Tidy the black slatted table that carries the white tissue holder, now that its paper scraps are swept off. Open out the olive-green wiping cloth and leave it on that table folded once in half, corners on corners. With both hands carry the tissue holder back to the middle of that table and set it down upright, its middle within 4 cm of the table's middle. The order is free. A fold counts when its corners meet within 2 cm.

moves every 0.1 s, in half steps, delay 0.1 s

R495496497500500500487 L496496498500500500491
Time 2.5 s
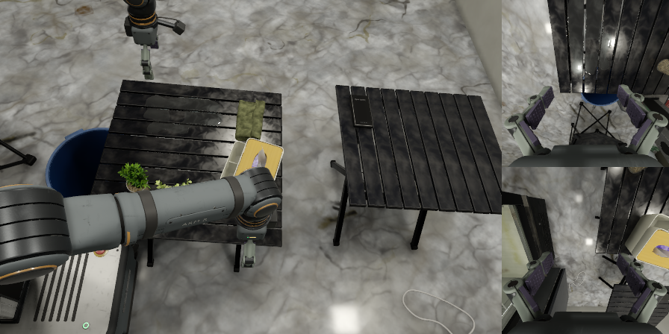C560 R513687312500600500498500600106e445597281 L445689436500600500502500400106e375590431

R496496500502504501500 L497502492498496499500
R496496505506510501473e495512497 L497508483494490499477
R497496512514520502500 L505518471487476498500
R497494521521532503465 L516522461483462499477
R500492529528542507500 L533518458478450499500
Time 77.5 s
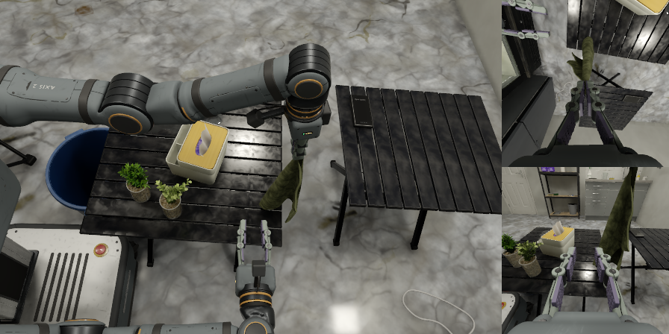C560 R517692319498517599600500502034e437687258 L537656350513599500485502599002e455632355

hold
hold
hold
hold
hold
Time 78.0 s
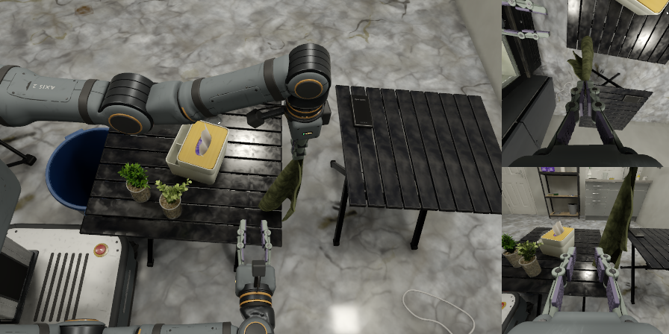C560 R517692319498517599600500502034e437687258 L537656350513599500485502599002e455632355

hold
hold
hold
hold
hold
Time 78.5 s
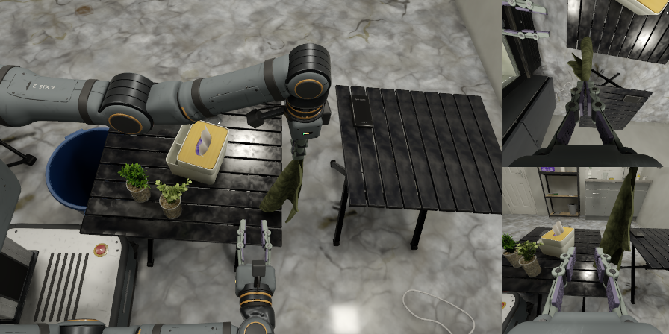C560 R517692319498517599600500502034e437687258 L537656350513599500485502599002e455632355

hold
hold
hold
hold
hold
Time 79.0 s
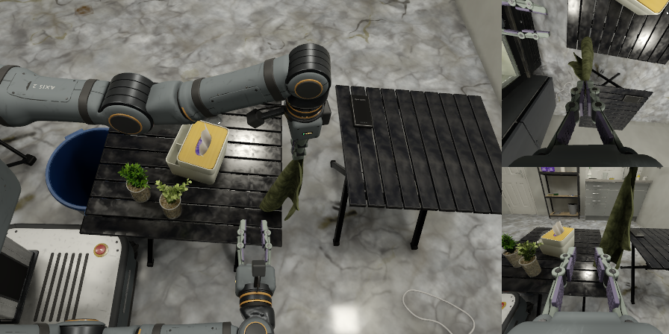C560 R517692319498517599600500502034e437687258 L537656350513599500485502599002e455632355

hold
hold
hold
hold
hold
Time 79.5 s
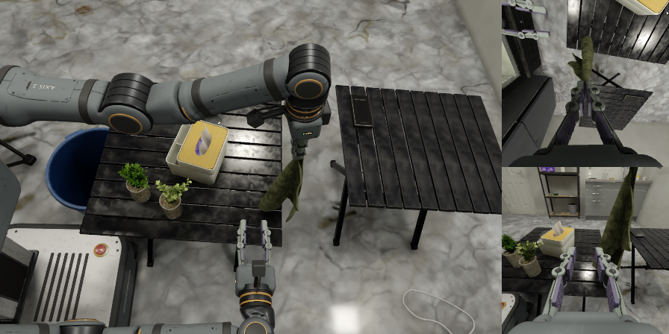C560 R517692319498517599600500502034e437687258 L537656350513599500485502599002e455632355

hold
hold
hold
hold
hold
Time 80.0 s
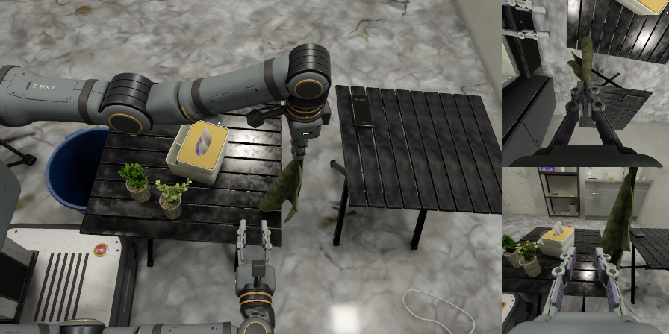C560 R517692319498517599600500502034e437687258 L537656350513599500485502599002e455632355

hold
hold
hold
hold
R508500502500504500506
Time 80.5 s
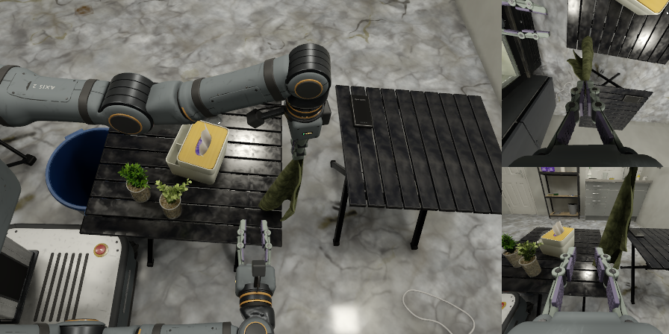C560 R517692319498517599600500502034e437687258 L537656350513599500485502599002e455632355

R522504504500510500513
R544508510501518498500
R564512516503526499514
R575516519503532499500
R578516518503534499500
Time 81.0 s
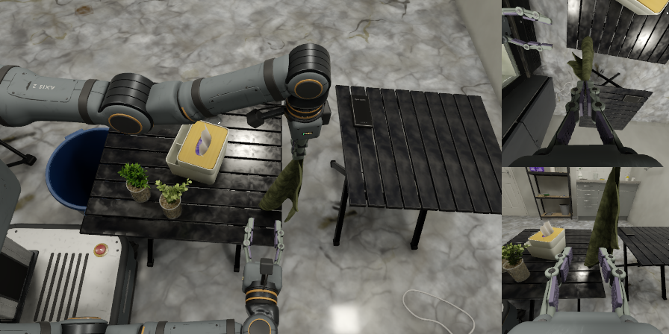C560 R526694321510515598599500490048e439684259 L537656350513599500485502599002e455632355

R565514514501528498500
R549510508501522498500
R527504504
R513500502500508500500
R502498501
